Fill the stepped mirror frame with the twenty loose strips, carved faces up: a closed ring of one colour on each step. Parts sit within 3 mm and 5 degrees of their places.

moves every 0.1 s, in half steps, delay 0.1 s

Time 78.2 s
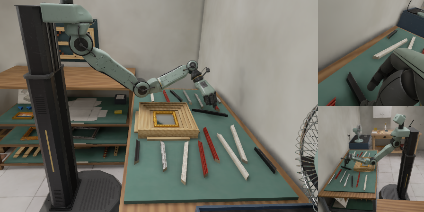C524 R588637568534594508527498404011t519535648i521578650m508553589r487548580e477614567

R490498505500560493500
R491496507499558495500
R492496505500550496500
R493496503500536496500
R495498501499522497500
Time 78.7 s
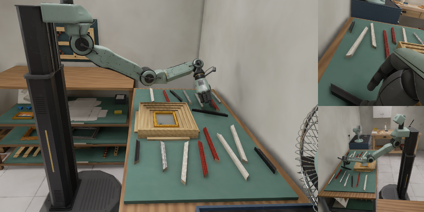C524 R585636568540591489475499403011t519535648i521578650m508553589r487548580e485599576

R497498501500510500500
hold
hold
R500514500
R500526500
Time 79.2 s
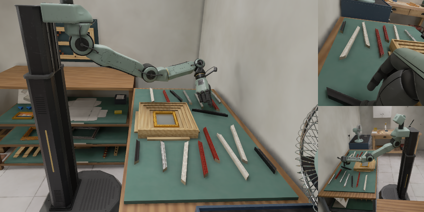C524 R585637568540591486468499405011t519535648i521578650m508553589r487548580e488594577

R500534500500502500500
R500534500
R500532500
R500530500
R500522500
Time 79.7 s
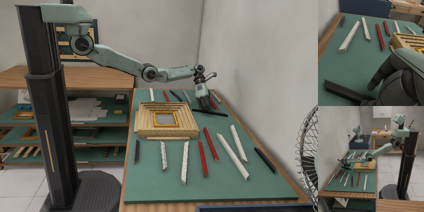C524 R585646568540591485467499406011t519535648i521578650m508553589r487548580e488594577

R500514500
R500506500502500501500
hold
hold
hold
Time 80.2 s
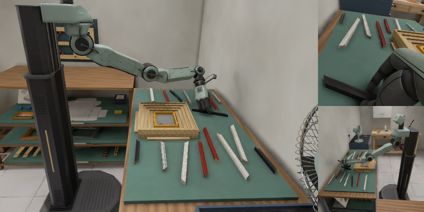C524 R585648568539591486467499405011t519535648i521578650m508553589r487548580e488593577

Rt500502501i500496500
Rt500504501i500494500
Rt500504500i501494500
Rt500506500i501494500
Rt500502499i500498499
Rt501508498i501492498m500500499r500500499
Rt501514495i502486495m500500496r500500496
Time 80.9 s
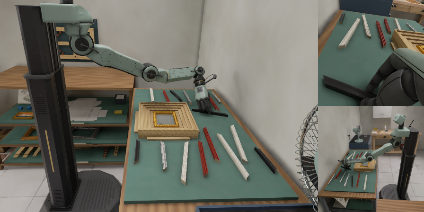C524 R585648568539591486467499405005t519538649i521572651m508553589r487548580e488593577

Rt502519494i503482493
R500500500m500500496r500500496
Ri503482494m500500496r500500497
Ri503483494m500500496r500500497
Rm500500496r500500497
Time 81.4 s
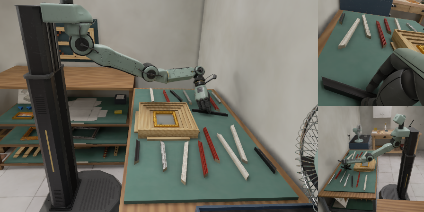C524 R585648568539591486467499405003t519539648i521571650m508553583r487548574e488593577

Rm500500496r500501497
R500496500
R500488500m500500497r500501497e500488500
R500474500m500501497r500501497e500472500
R500460500e500462500
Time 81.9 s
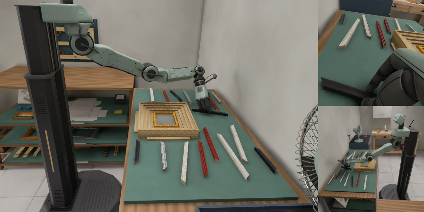C524 R585647568539591486467499405003t519539648i522571650m508553578r487550570e488590577

R498450499e498462499
R498450499m500500499r500502499e498462499
R500456500e500460500
R500464500e500462500
R500464500e500462500
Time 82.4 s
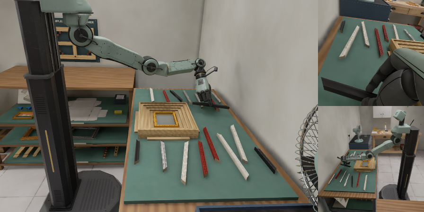C524 R585635568539591486467499405004t519539648i522571650m508554576r487552567e488581577

R500464500e500462500
R500462500e500464500
R500464500e500466500
R500468500e500466500
R500468500t504518495e500466500
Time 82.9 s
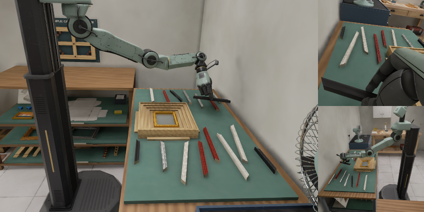C524 R585624568539591486467499405004t519539648i522571650m508554576r487552567e488569577

R500468500e498466499
R498466499e498466499
R498464499e498462499
R500470500e500458500
R500482500e502468501
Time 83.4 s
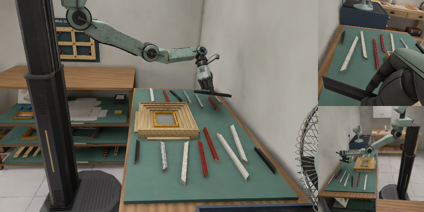C524 R585616568539591486467499405004t520540649i522571650m508554576r487552567e488562577

hold
hold
hold
hold
hold
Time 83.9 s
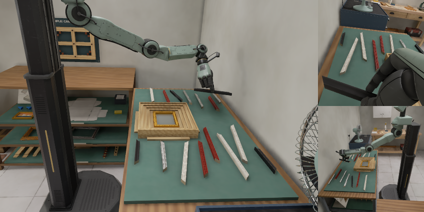C524 R585614568539591486467499405004t520540649i522571650m508554576r487552567e488558577

R497500498500496500500
R492502493500490500500
R487504490500486500500
R482504487500482500500
R480506483498480499500
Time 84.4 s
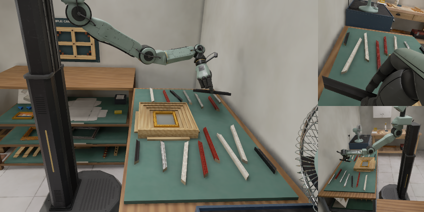C524 R583614567540591489475500403004t520540649i522571650m508554576r487552567e484566575

R480508483498480499500
R476508481501476498500
R473510479500470500500
R470510477500466500500
R468510476500464500500
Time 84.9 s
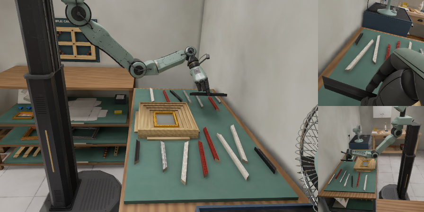C524 R577616562542591499500499400004t520540649i522571650m508554576r487552567e471585568

R464514471500460500500
R460516466500454500500
R454516463501450498500
R449516460501444498500
R448518459500440500500
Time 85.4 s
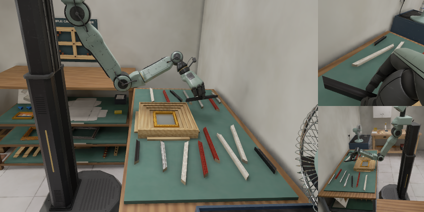C524 R565620554538591518542500409004t520540649i522571650m508554576r487552567e451602556

R449518457500440500500
R451518461500440500500
R453518462500442500500
R453518462500442500500
R453518462502442501500
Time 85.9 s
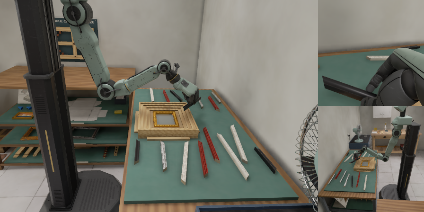C524 R551625544523591535584500446004t520540649i522571650m508554576r487552567e433611543

R454518463502444501500
R453520465502444501500
R459526471500450500500
R471536478500462500500
R482538487501476503500
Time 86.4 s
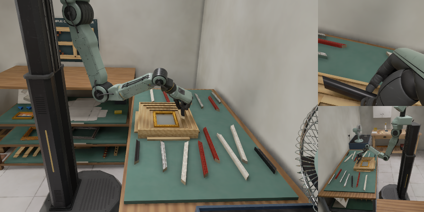C524 R538631535503591542600499494004t520540649i522571650m508554576r487552567e429611536

R491528495
R497516501
R499506502500500500500
hold
hold
